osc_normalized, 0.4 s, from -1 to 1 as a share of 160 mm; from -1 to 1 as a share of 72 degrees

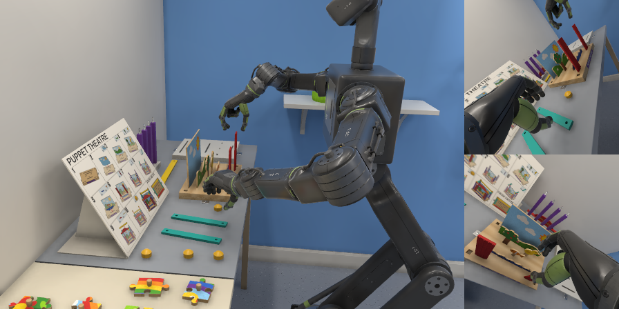R 405 -200 1018, 3 -4 -100, 100 -4 3, 45, tips 14 16 125, 23 80 126, 6 71 123, -10 40 66, -22 39 60. L 400 150 896, 31 -38 -87, -54 68 -49, 45, tips 15 -17 124, 21 -77 125, 4 -77 125, -12 -78 122, -27 -79 109. Base. Camera 260 1255 1413, 10 -94 -32, -99 -11 2

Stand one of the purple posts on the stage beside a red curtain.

[0.000, 0.000, 0.000, 0.000, 0.000, 0.000, -0.51, 0.005, -0.133, -0.017, -0.022, 0.120, -0.021, 0.005, -0.112, -0.256, 0.000, 0.000, 0.000, 0.000, 0.000, 0.000, 0.000, 0.000, 0.000, 0.000, 0.000, 0.000, 0.05, 0.000, 0.000, 0.000, 0.000, 0.000, 0.000, 0.000, 0.000, 0.000, 0.000, 0.000, 0.000, 0.000, 0.000, 0.000, 0.000, 0.000, 0.000]
